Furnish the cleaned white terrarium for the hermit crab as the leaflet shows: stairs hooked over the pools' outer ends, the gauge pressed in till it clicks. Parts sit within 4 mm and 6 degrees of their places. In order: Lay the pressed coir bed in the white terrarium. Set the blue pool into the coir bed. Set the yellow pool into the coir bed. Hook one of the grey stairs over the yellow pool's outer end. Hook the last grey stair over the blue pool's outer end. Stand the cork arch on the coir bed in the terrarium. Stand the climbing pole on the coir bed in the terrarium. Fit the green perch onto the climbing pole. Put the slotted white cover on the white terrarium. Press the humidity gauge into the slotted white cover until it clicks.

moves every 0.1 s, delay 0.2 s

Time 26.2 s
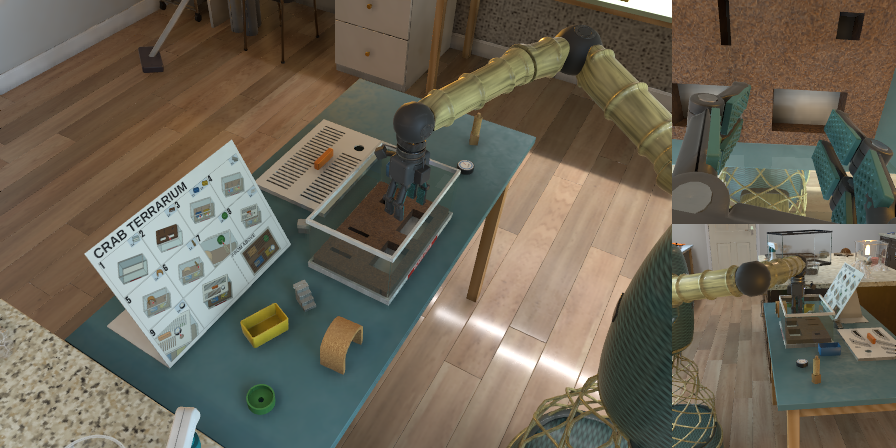C545 R542742514500600500574500567067e645680579

R503471529501518500500
R503474532500518500507
R503481535500517500500
R503486538500517499507
R504492540500518499500
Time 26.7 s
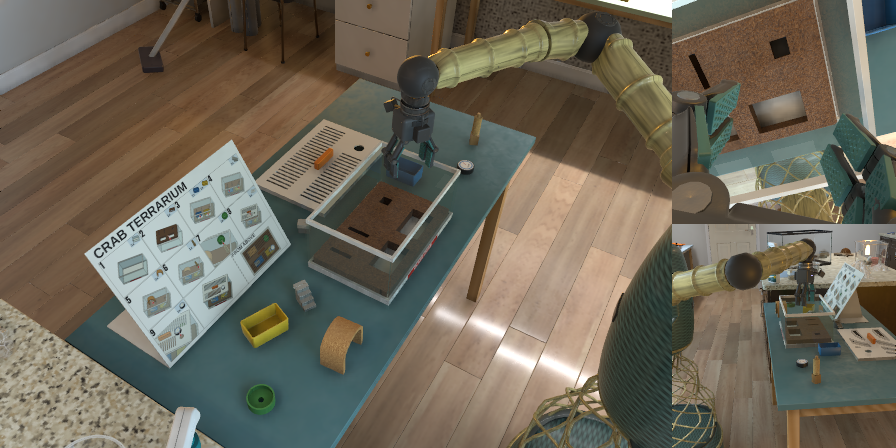C545 R544725530500600500593500538087e654673580

R504496539501518500505e515503505
R503501537501518500500
R503506535501518500504
R503510532501517500500
R503513529500517500503
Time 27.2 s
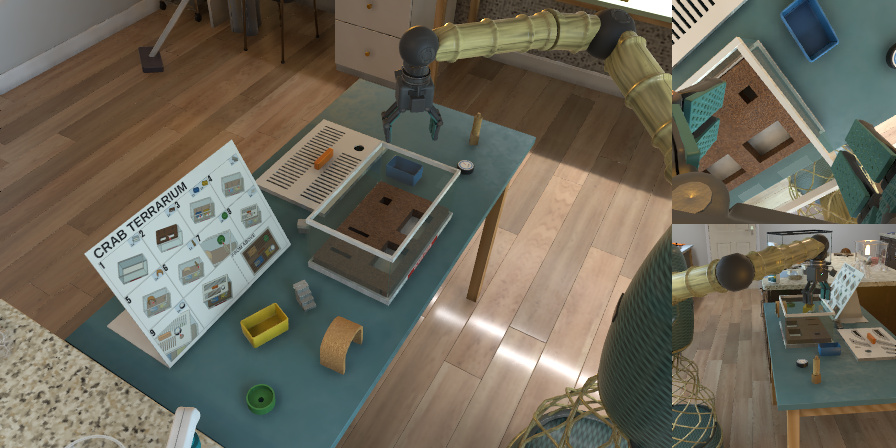C545 R546721552500600499600500504100e663673583

R502518526500518500500
R501522523501518500500
R502527519501517500500e504512504
R502531517501517500500e506516505
R501536514500516501500
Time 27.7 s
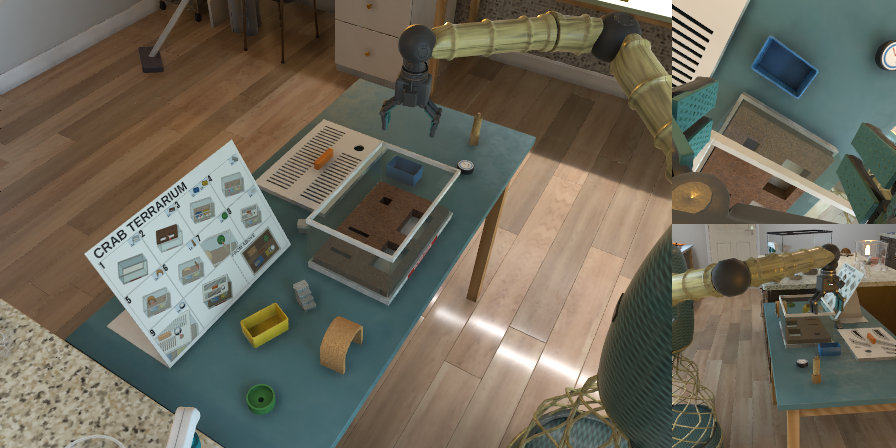C545 R547730568501600499596499470108e667676585

R501536510500514500500
R501529505501509500500
R500519501
R500510499
hold
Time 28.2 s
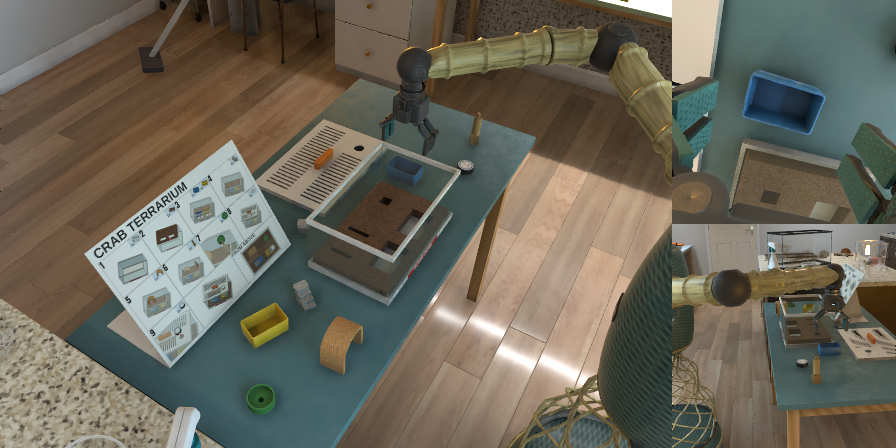C545 R548748575500600500584500446108e668684587

hold
hold
hold
R500505499
R500511499
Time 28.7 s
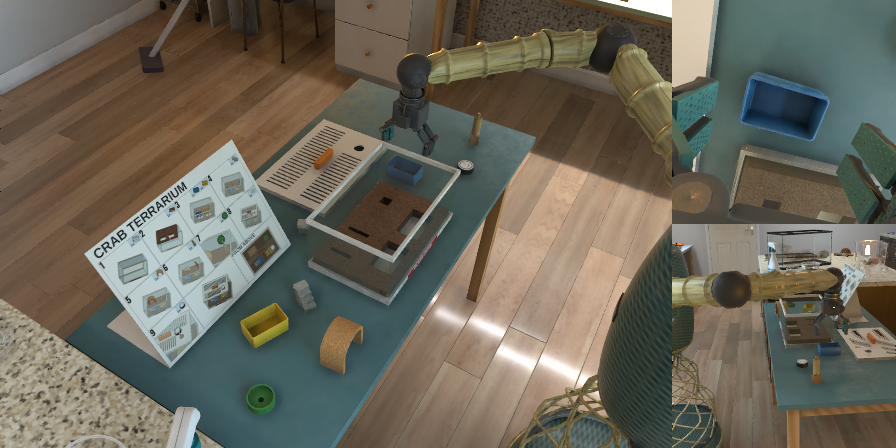C545 R548751575500600500584500446108e668684587

R500519499
R500524499
R500522499
R500516499
R501510499
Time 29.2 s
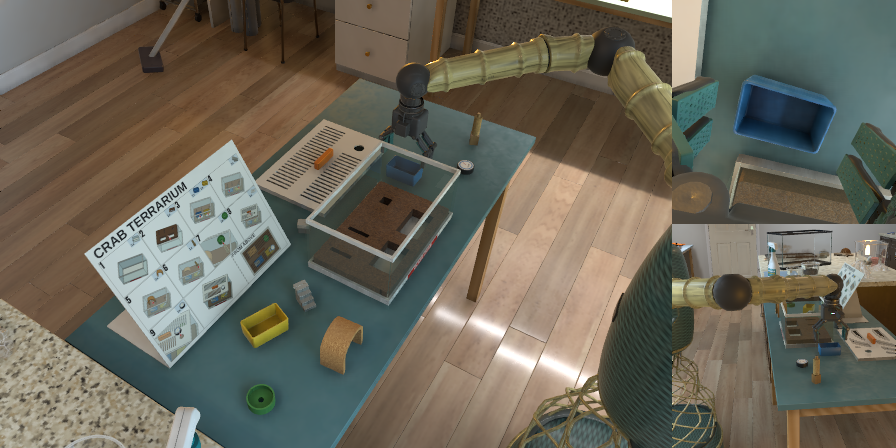C545 R548759575500600500584500446108e668687587

R500507499
R500504499
hold
hold
R500499500500500500478
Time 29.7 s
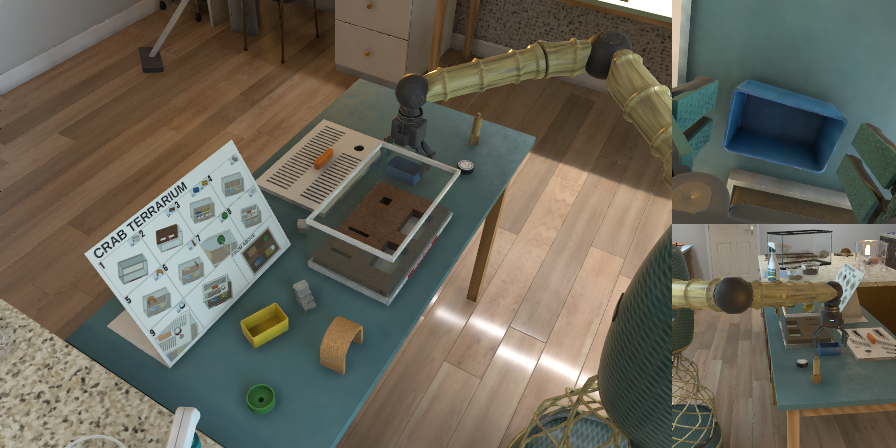C545 R548765574500600500584500446108e667689587

hold
hold
R500500499
hold
hold
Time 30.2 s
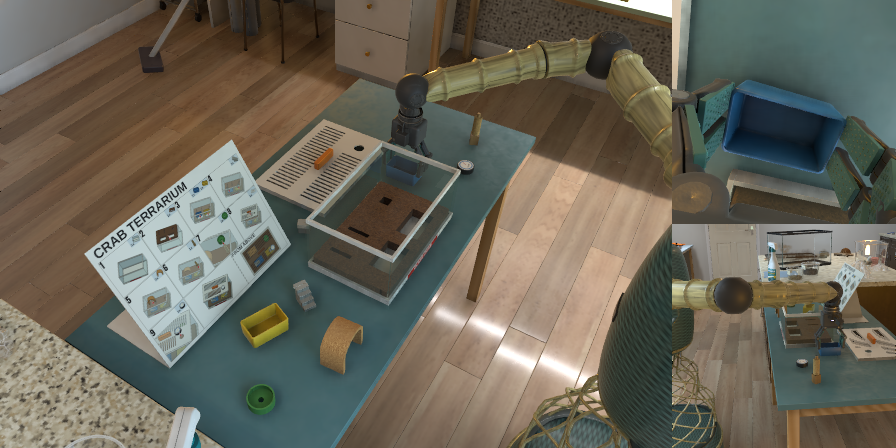C545 R548765574500600500584500446089e667689587

R500492499e500500500
R500483499e501498500
R500470498500496500500
R499458496500492500500
R498450495500489500500
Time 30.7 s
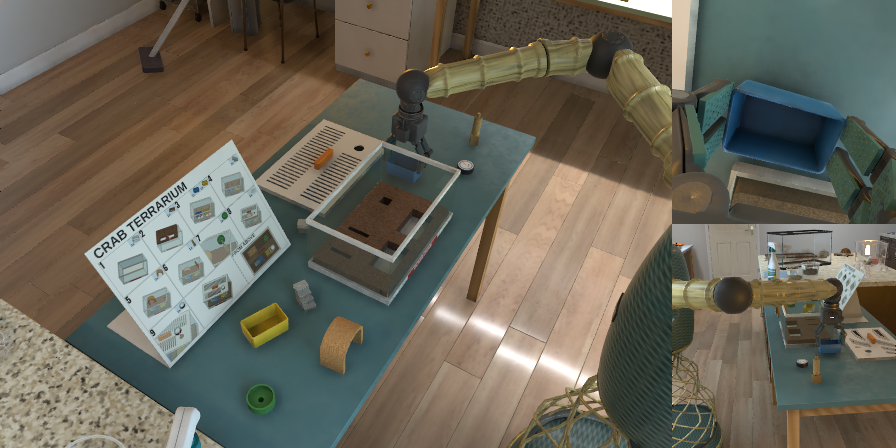C545 R548760574500600500585500447090e668689587

R499449493500486500500
R499449493500485500500e497483496
R498449493500485499500e497485496
R498449493500485499500
R498449492500485500500
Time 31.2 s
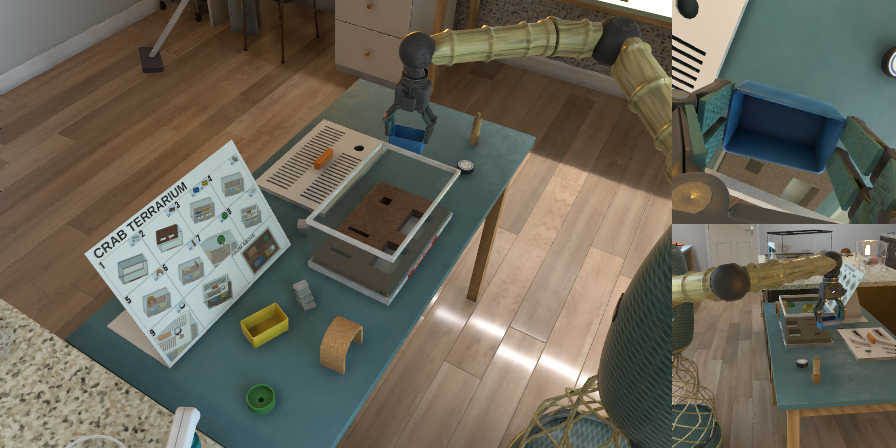C545 R548733571500600500595500469090e669679586

R498453489500484500500
R497460484500483500500
R495477474500483500500
R493495464500483500500e487499496
R491509458500483500500
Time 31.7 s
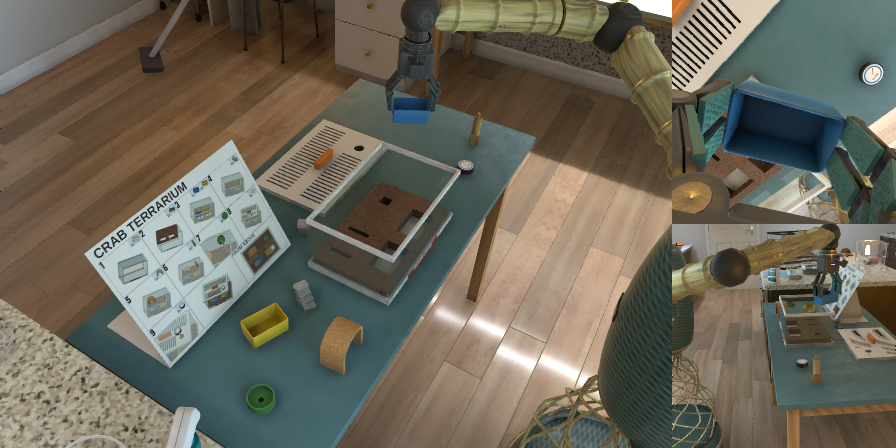C545 R546708565500600500600500500090e666669582

R491518455500484499500
R491521453500484500500
R491520453499484500500e479506495
R491520454499484500500e478508495
R491521454499483500500e476507493
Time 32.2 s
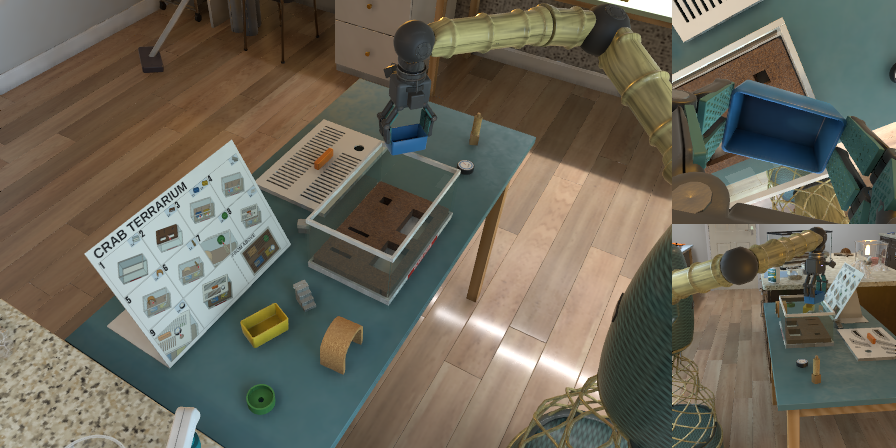C545 R542715541500600501595500531090e657669580

R491522454500483500500e476506492
R491523454500484500500e475506491
R492524455499484500500e474509491
R492525457499484500500e475511491
R492528458500483500500e473511489
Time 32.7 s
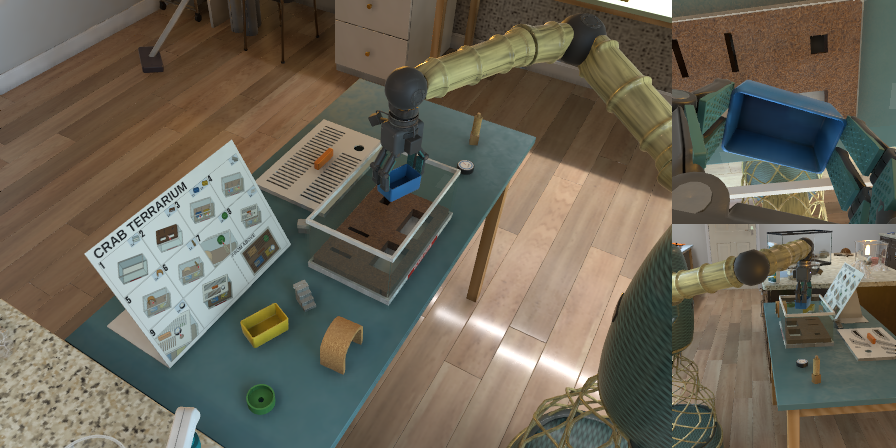C545 R536728515501600501580499560090e643672576

R492530459500483500500e473512488
R492531462500484501500e474514488
R494531468499486501500
R497526481499491500500
R499519493
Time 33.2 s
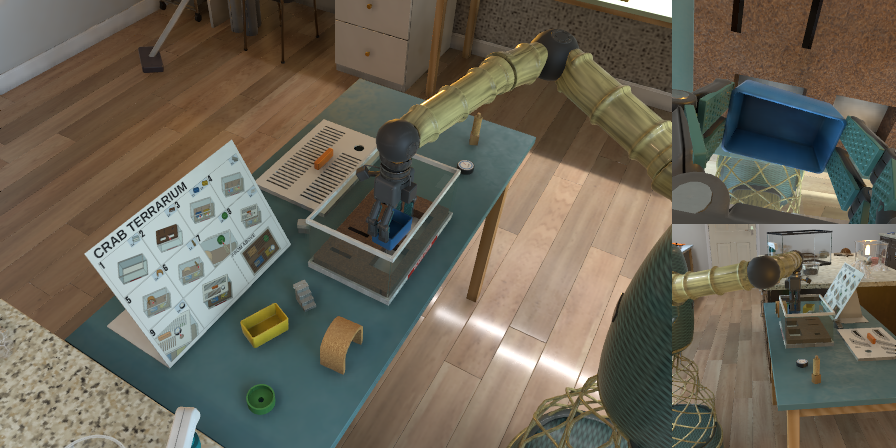C545 R532744493500600501558499582090e627679569

R500509499
R500502500
hold
hold
R500504500
R500509500500500499500
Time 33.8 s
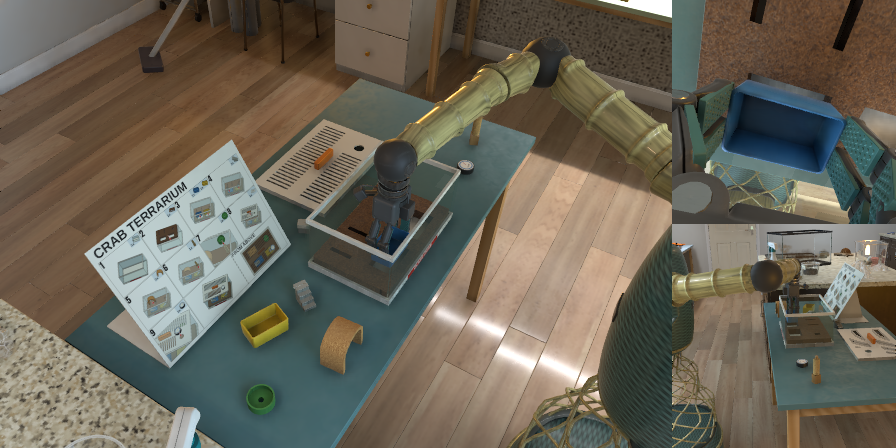C545 R531751490500600500553500585090e623683568

R499510500
R499509500
R500509499
R501510499
R500511500
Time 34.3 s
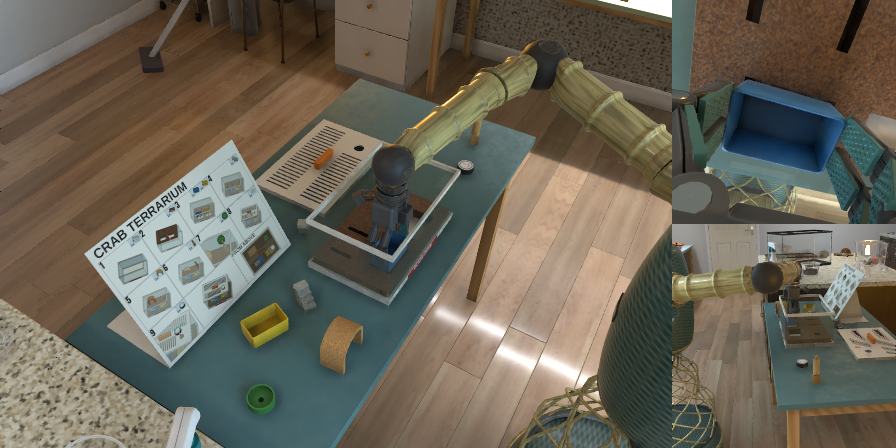C545 R531755490501600500553499585090e623685568

R500511500
R500510500
R500509500e499509501
R500505499e500505501
Re500501500
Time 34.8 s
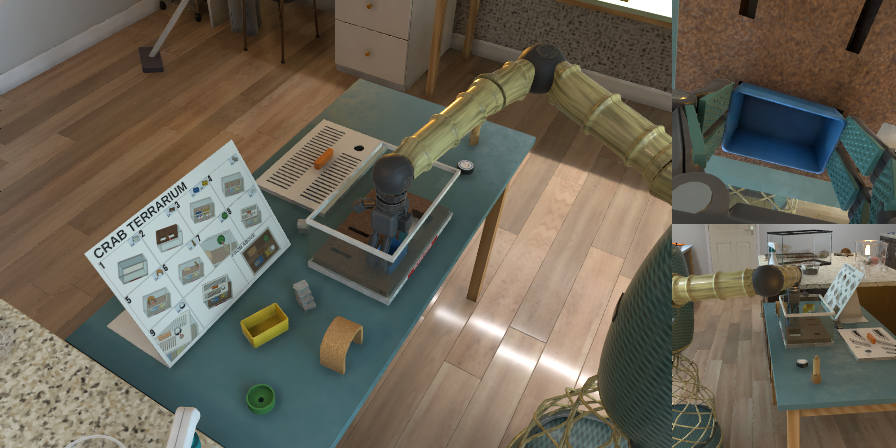C545 R531761490501600500553500585090e622687568

hold
hold
R500500500500500500511
hold
hold
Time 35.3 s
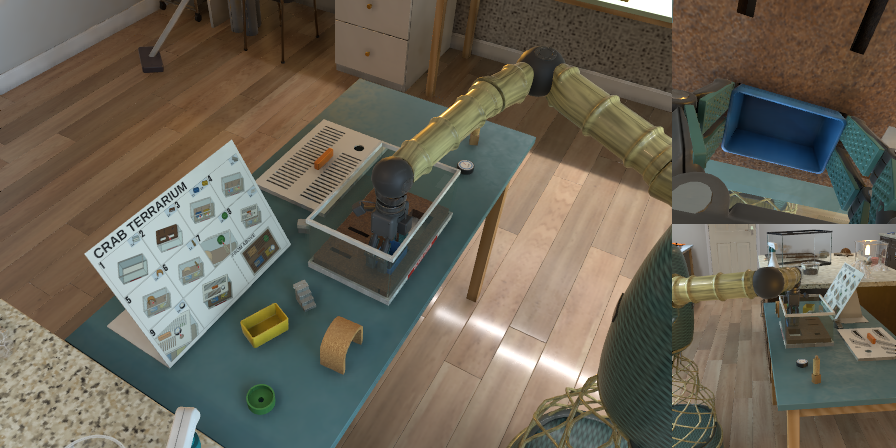C545 R531763490501600500553500585090e622689568

hold
hold
hold
R500492500
R500483500
R500470499500501500500
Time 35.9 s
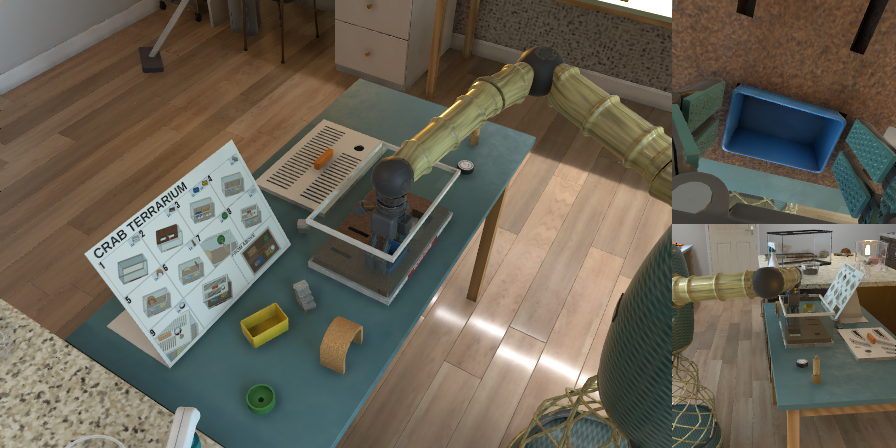C545 R531762490501600500553500585101e622689568

R500459499500502500500
R499452499500503500500e504478498
R499450499500504500503e503479497
R495451497500505500503e499477493
R489453492500506500500e494475488
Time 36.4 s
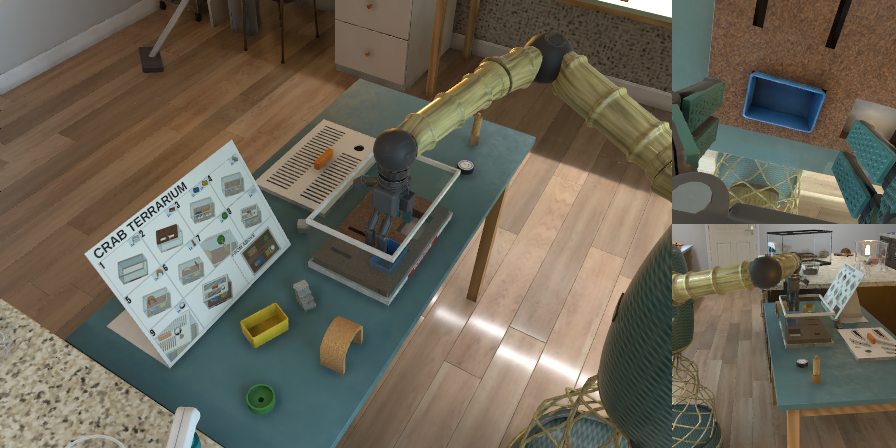C545 R531742490501600500557500582101e624680567

R479459485500506500500e483478480
R470469479501507500500e474484474
R463483475501508500500
R459495472500508500503
R458503471500507500500
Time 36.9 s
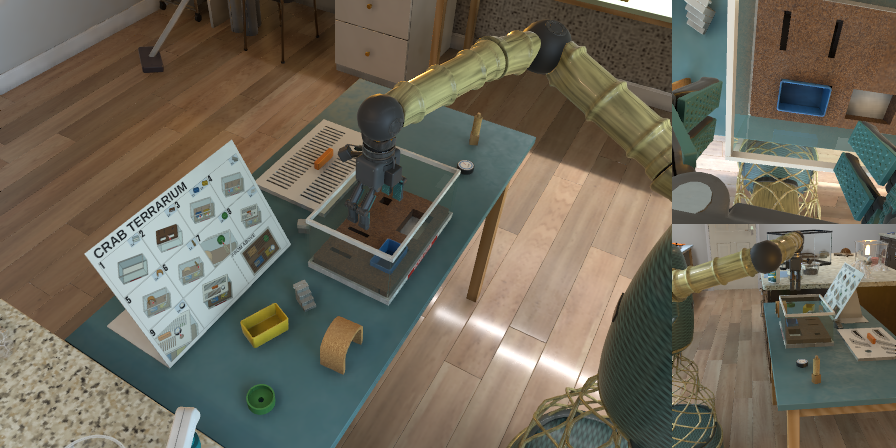C545 R520720482501600500566500575104e617668559

R459509471500506501500
R459512472500506501500
R459515473500506501500e467511464
R459517472501505501500e469514463
R460519473501504502503
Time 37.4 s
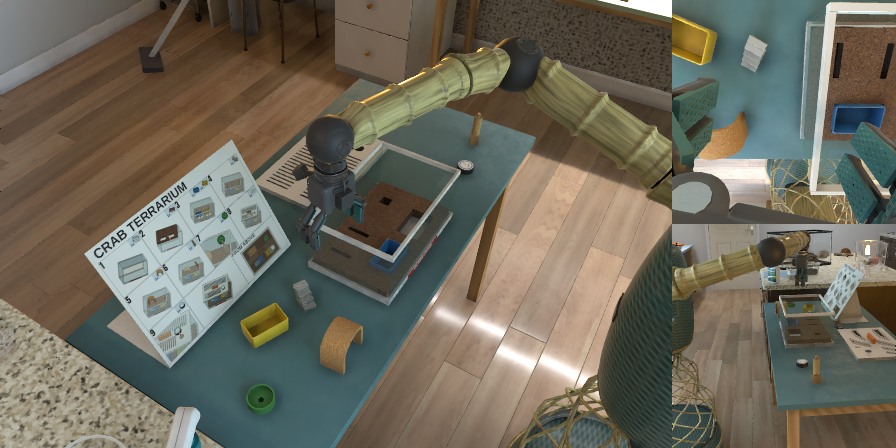C545 R497723467502600500575499566107e597667539

R462522473500504502500
R463524474500503501500
R463527475500502501500
R464529476500502501500
R468531479
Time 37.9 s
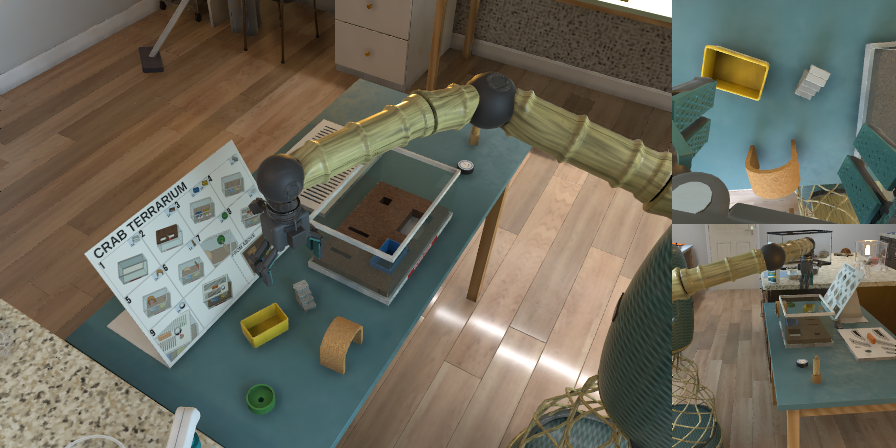C545 R476734453501600500580499560110e580675517

R473532482
R484527489501500502500
R494520497
R499510502
R500504501
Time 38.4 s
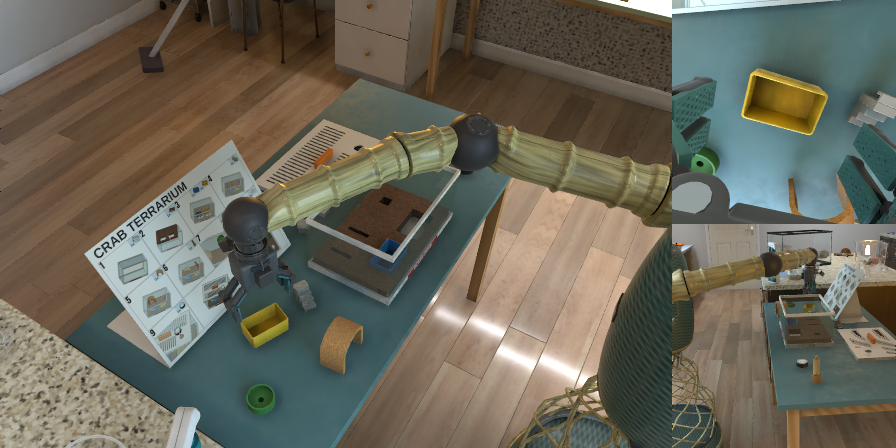C545 R462750443501600500581499558110e570687497

hold
hold
R501505500
R501512499
R501520499
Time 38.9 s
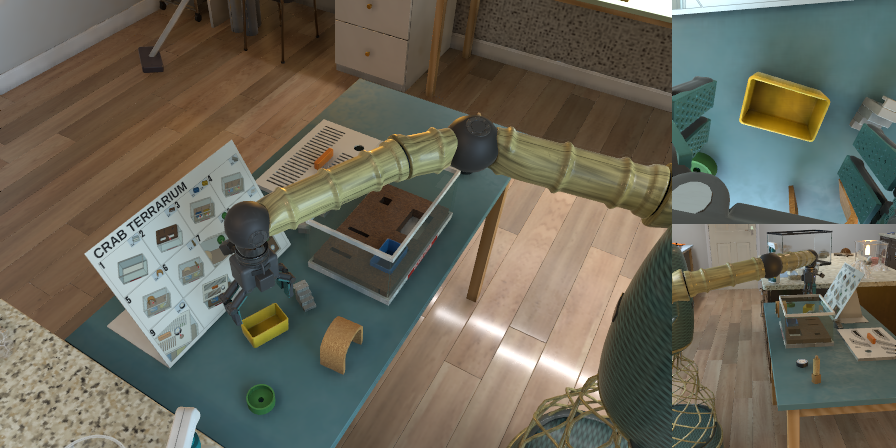C545 R462752444500600500581500559110e570688497

R501524499
R500521500
R500516500
R500511500
R501508500
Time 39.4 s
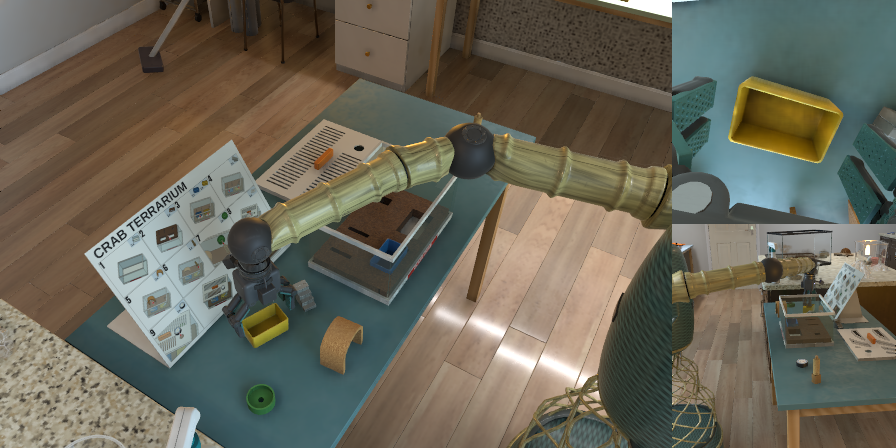C545 R462762443500600500581500559110e570693498

R500504500
hold
R500500499
R501500499500500500476
hold
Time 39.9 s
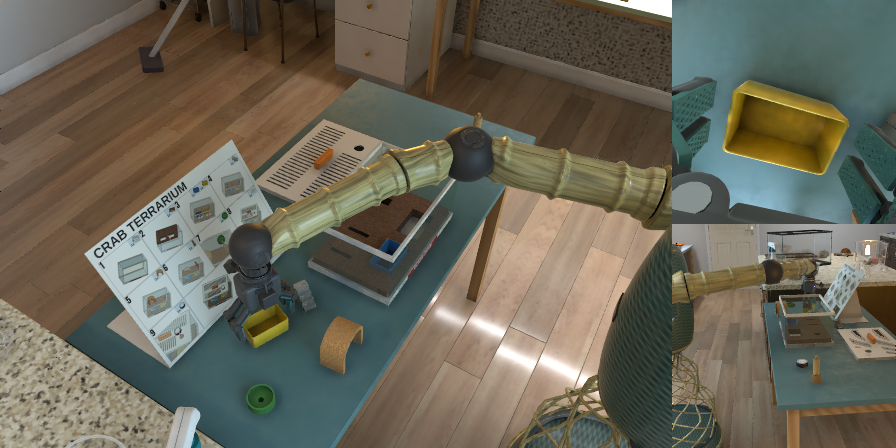C545 R462765443500600500581500559110e570695498

hold
hold
hold
hold
R500491500
R501481501
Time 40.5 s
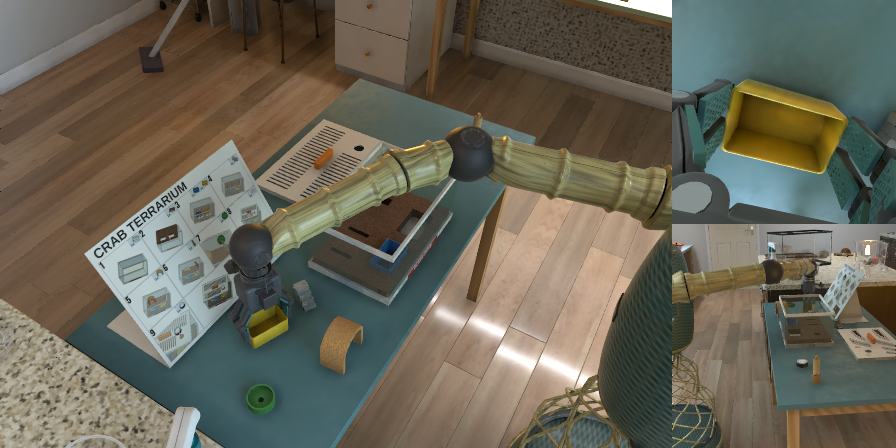C545 R462765443500600500581500559089e570695498

R506468506
R513458511
R518454516
R522454519
R524455520
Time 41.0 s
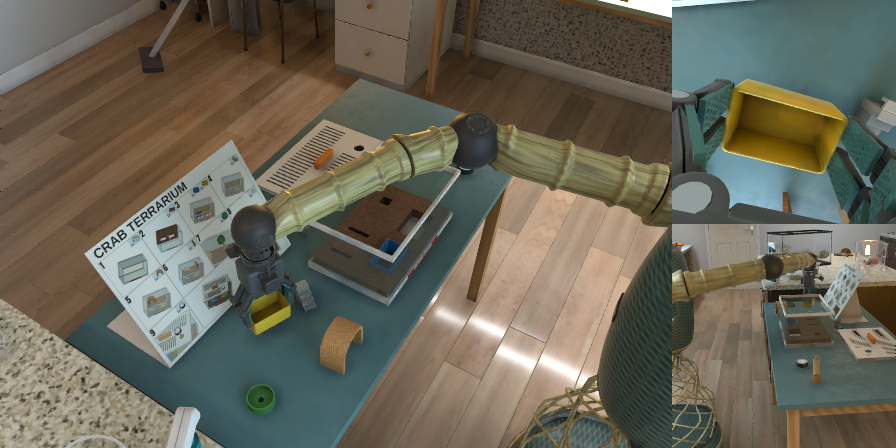C545 R465753446500600500581500559089e572687502

R526456522499499499500
R529459525500497499500e522480534
R531463527500496499500
R534470530500495499500
R536474532500493499500
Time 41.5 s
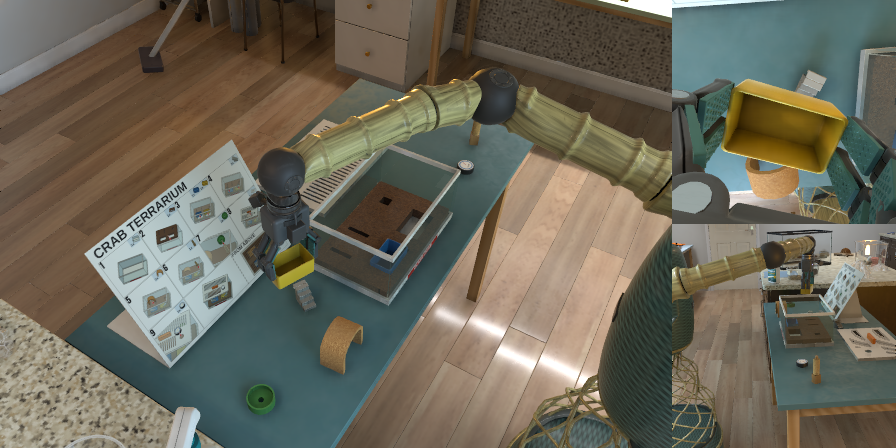C545 R479729457499600500580501560089e583673520

R539482534500491499500
R541489535500490499500
R541497536500490499500
R541503536500490498500e535506540
R541510535500491498500e536511539
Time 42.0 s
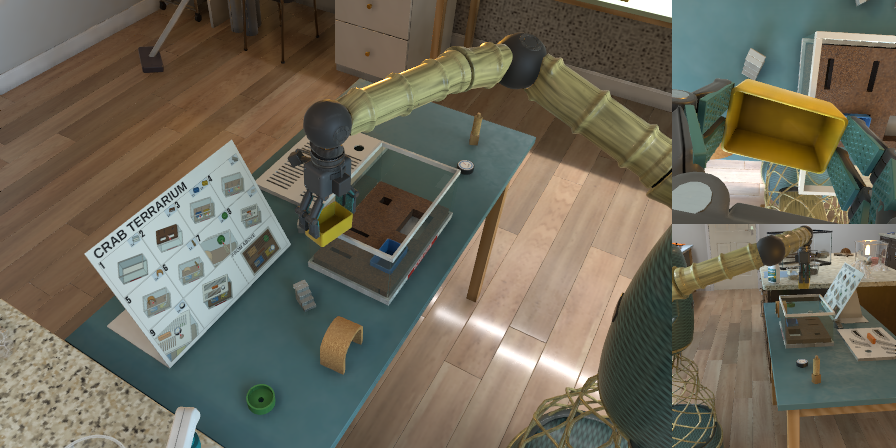C545 R499717475499600500570501571089e600665542

R540516534500492499500e537512537
R538522533500494499500
R537526532500495499500
R535530531500497499500
R534532530500498499500e534520527
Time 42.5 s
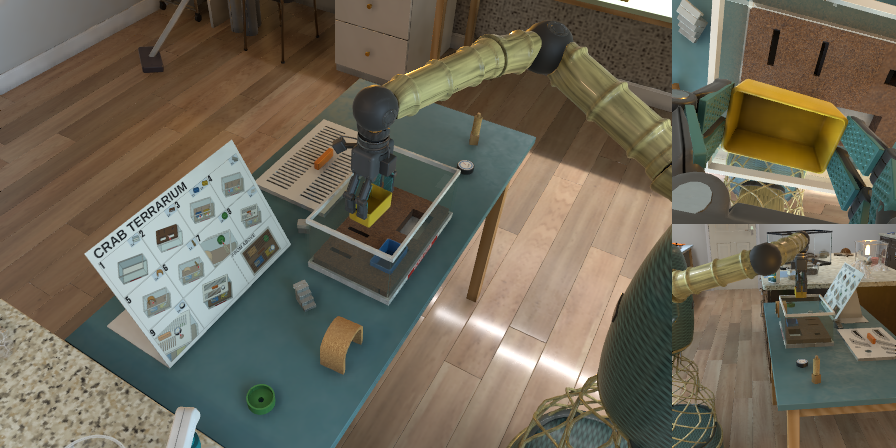C545 R521723493499600500558500581089e621670562

R533532528500498499500
R532533528
R532532527500499500500
R530531525500498500500
R519525516
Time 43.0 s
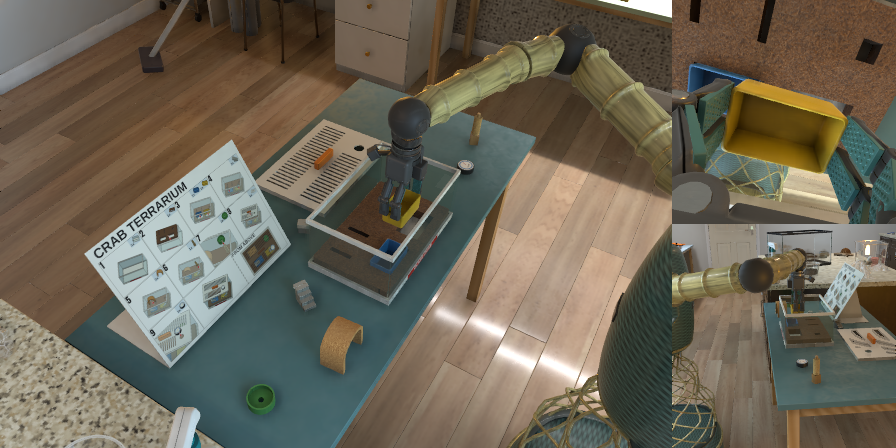C545 R540740510500600500555500584089e641680577

R508519506e506512504
R501510500
hold
R500499500
hold
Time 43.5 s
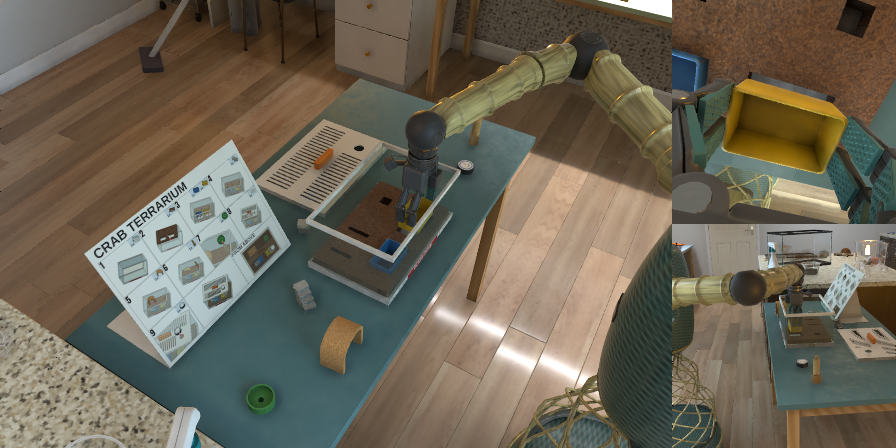C545 R549753517500600500553500585089e651687582

R500500500
R501504500
R501508501
R500510501
R500510500
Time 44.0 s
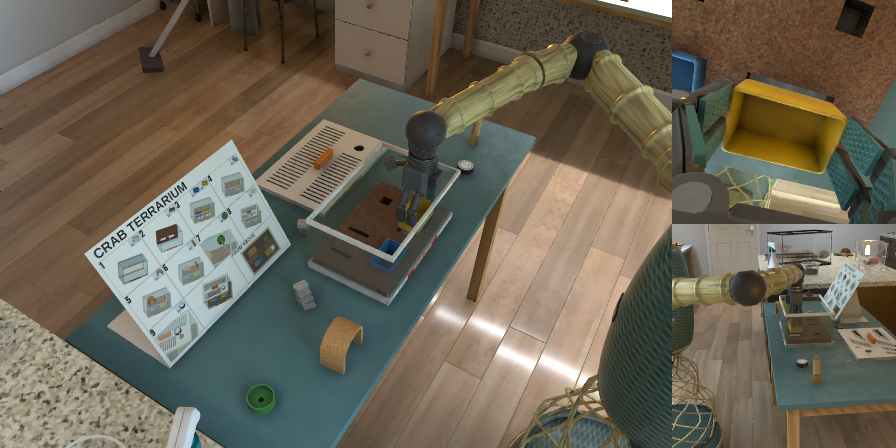C545 R549753518500600500553500585089e651687582

R500512500
R500513500
R500513500
R500512499
hold
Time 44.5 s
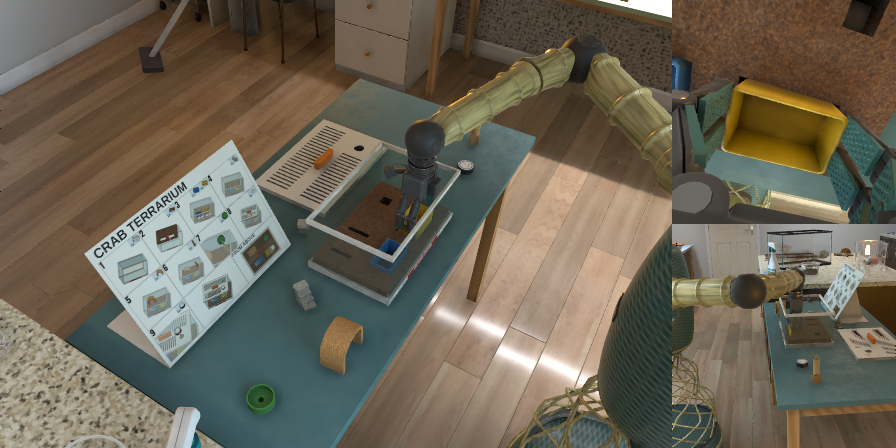C545 R549760518500600500553500585089e651689583

R500501499
hold
hold
R500500500500501500512
hold
hold
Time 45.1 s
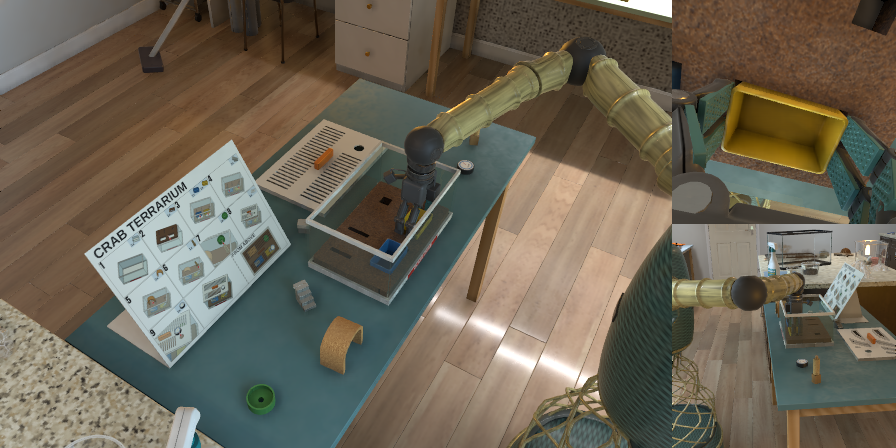C545 R549763518500600500553500585089e651691583

hold
hold
hold
R500491500
R499481499500499500495e500494499
R493469494500495500500e495490497
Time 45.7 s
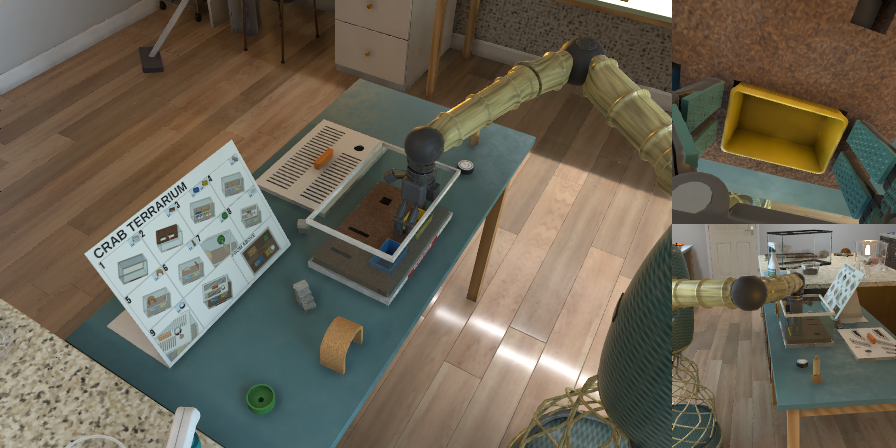C545 R550763518500600500554500584102e651691583

R486462488500491500488e486484492
R477460482500487499500e477482488
R471462478500484499492
R466466474500483500500
R464470473500483500493
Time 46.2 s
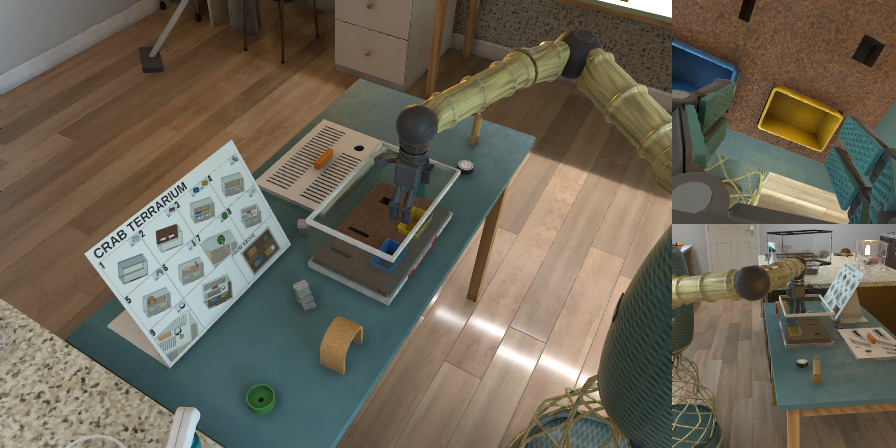C545 R542744512500600500540500592086e645684579

R462474471500483500500e461490475
R461478470500483500493e460493473
R461481470500483501500e461493471
R460481469500484501493e462494469
R459484468500484501500
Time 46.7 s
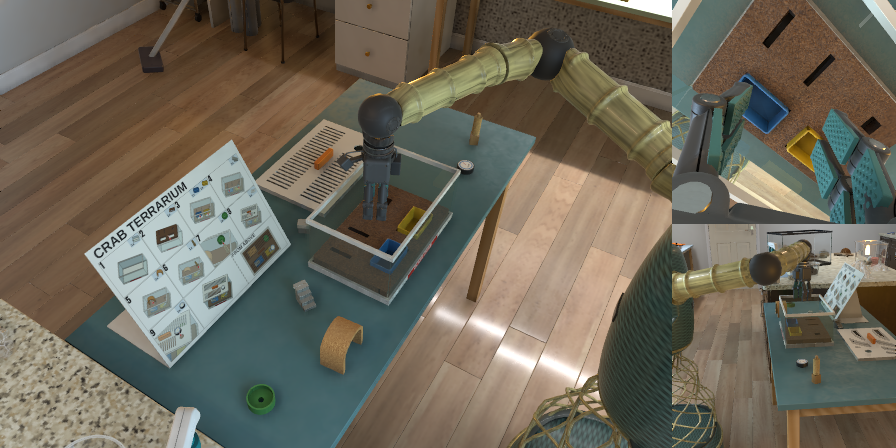C545 R521729497501600500507500600066e623677566

R458487468500484501493
R458490468500484501500
R459495468500484501495
R459505468501484501500
R460514469501485501497
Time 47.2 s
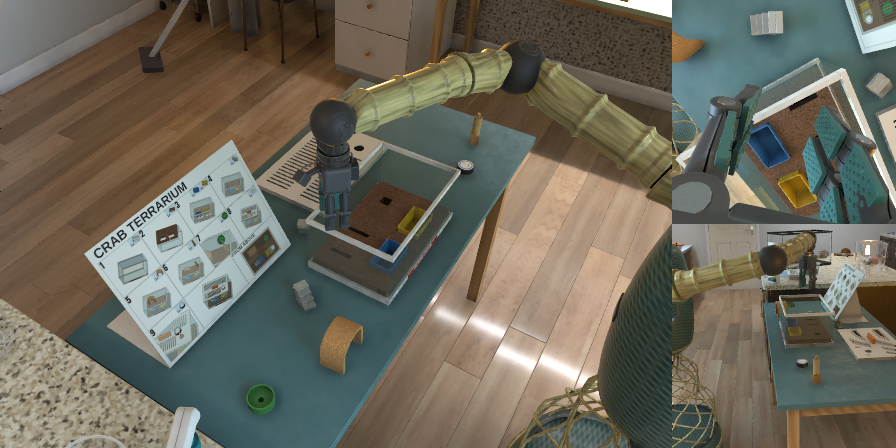C545 R498722479501600499476501597047e602674547

R464526473500487501500e470521465
R470537478500489501500e476525472
R478545485500492501500e483526481
R486545490500495501500
R493537495
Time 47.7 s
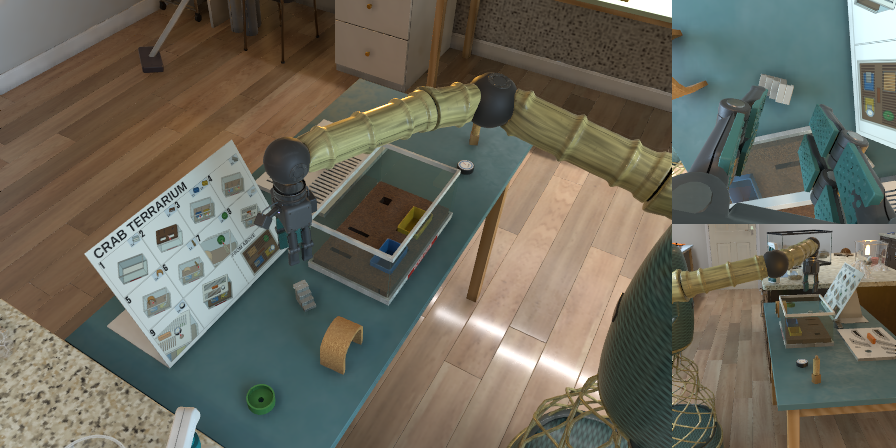C545 R479735465501600500453501588041e584681526

R498525500500499501500
R501511501
R501503500
hold
hold
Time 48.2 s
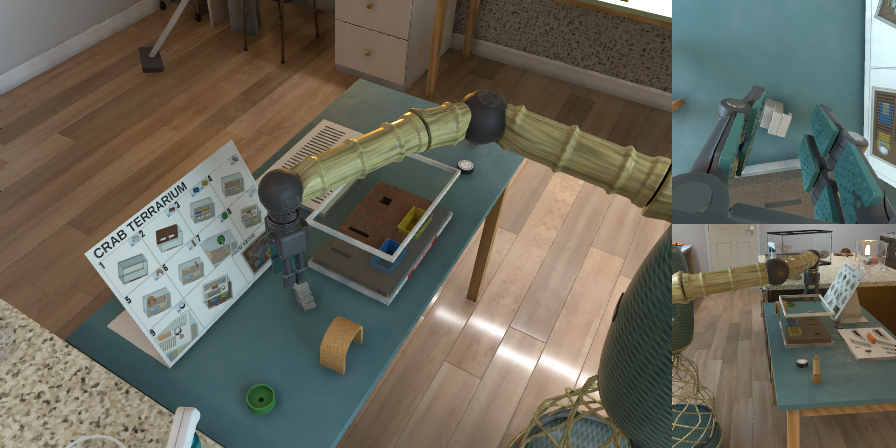C545 R476749463500600500449500586041e581690523

R501505501
R501511502
R500520502
R500524501
R500521500
R500516500
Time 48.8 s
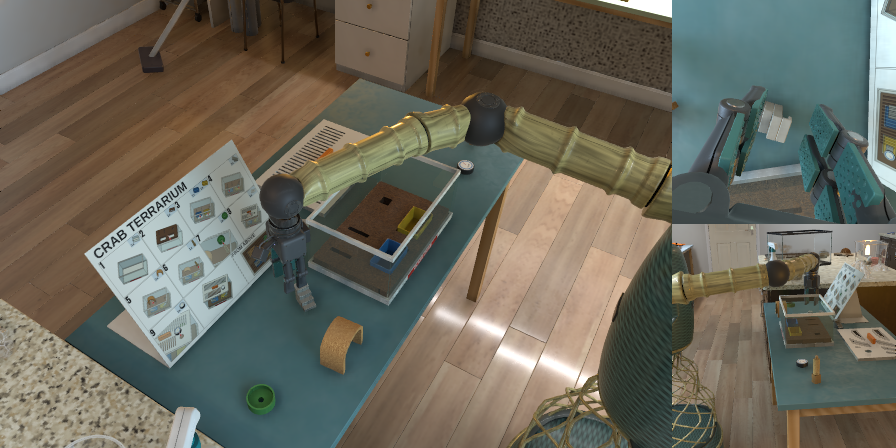C545 R476754463500600500449500586041e581693524

R500511500
R500508500
R500504500
hold
R500499500500501500477
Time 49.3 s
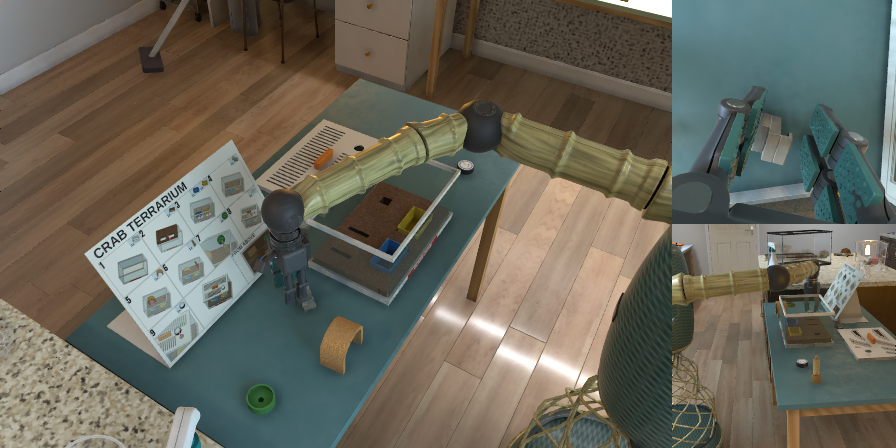C545 R476762463500600500449500586041e580697524

hold
hold
hold
hold
hold
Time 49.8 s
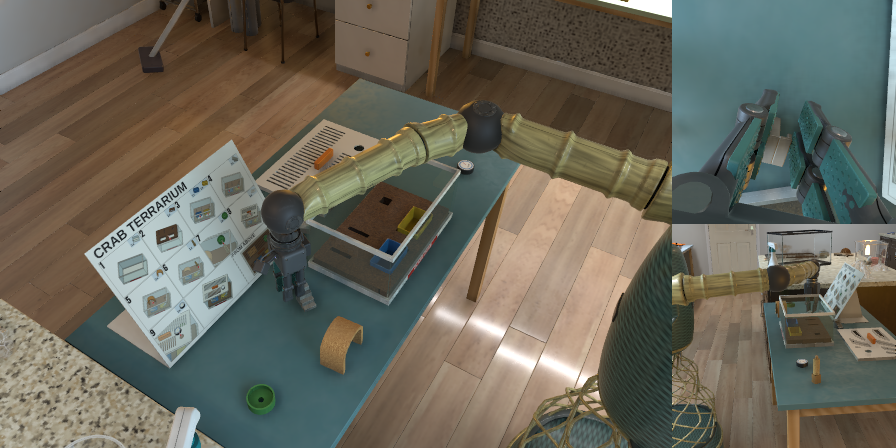C545 R476763463500600500450500587021e580697524

R500492500
R501482500
R503468502501502500500
R504457503501505500500
R506450505500507500500
R507449506500509500500
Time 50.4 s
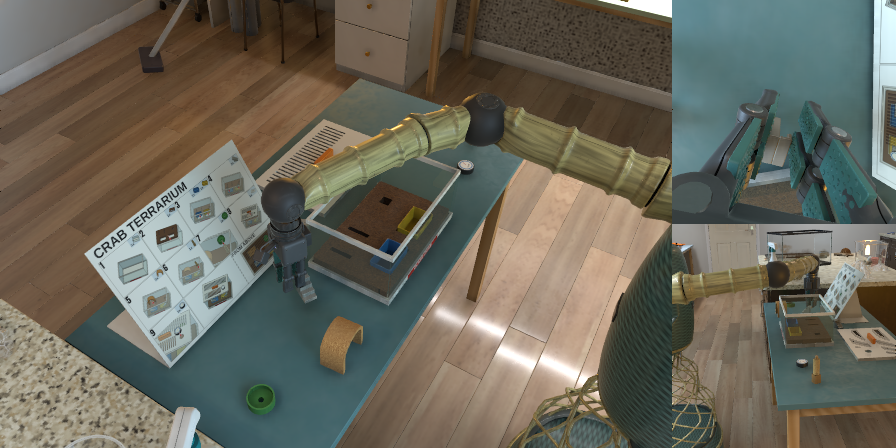C545 R477752464500600500452500588021e581692524

R508448507500510500500
R510449508500510500500e509476506
R515452513500512499500
R520457519500514499500
R528469525500516500500
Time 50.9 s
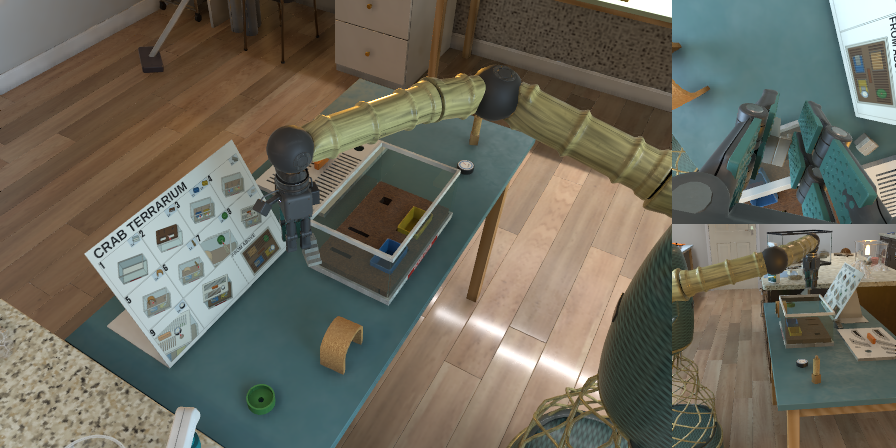C545 R481724468499600500469499595021e586677527

R535482531500517500500
R538496535499517499500
R538507536499516499500e533504540
R538513535500515499500
R538515534500515499500
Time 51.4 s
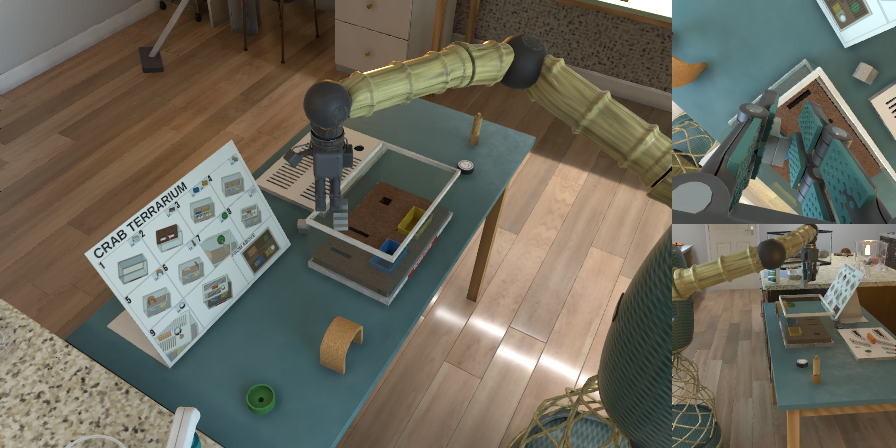C545 R499713484499600500499500600021e601668544

R538516534500514499500
R538517534500514499500
R537518534500513499500e538510531
R537519534500512499500e538513529
R536522533500512499500
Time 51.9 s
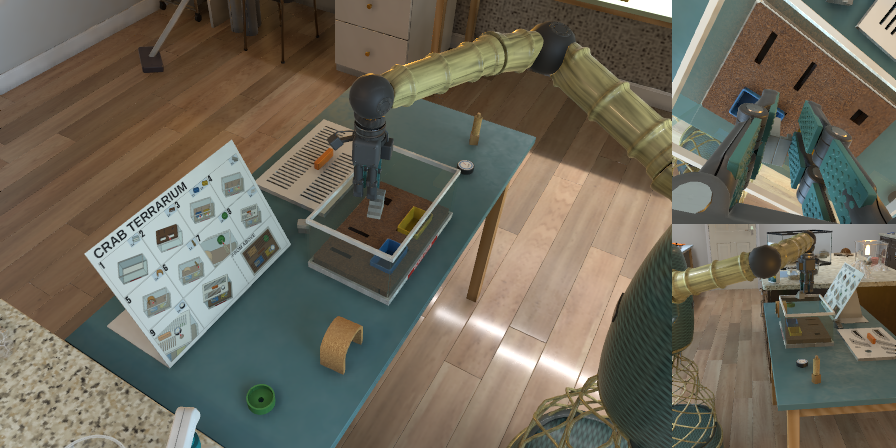C545 R520722503499600500527500596021e622671563

R535523531500511499500
R534525530500510500500
R534527530500509500500
R532528529500507499500e537518519
R528529525500506499500
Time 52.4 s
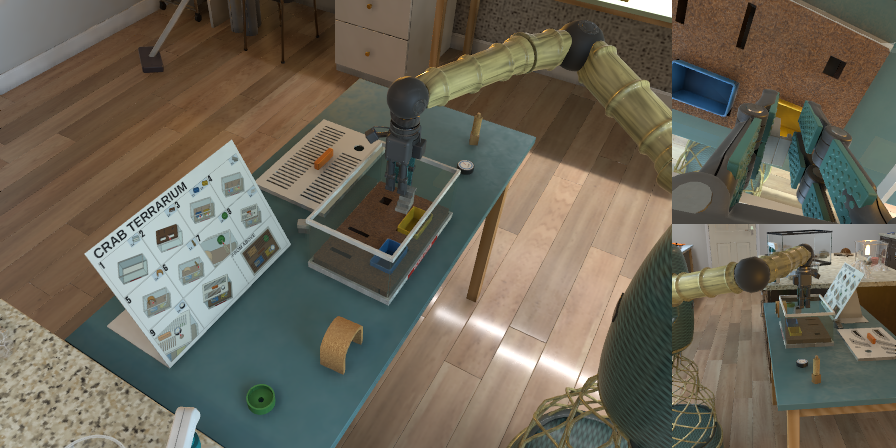C545 R540735520499600500546500589021e644678578

R517525515
R506518505500501500500
R501509500
R500503499
R500500500
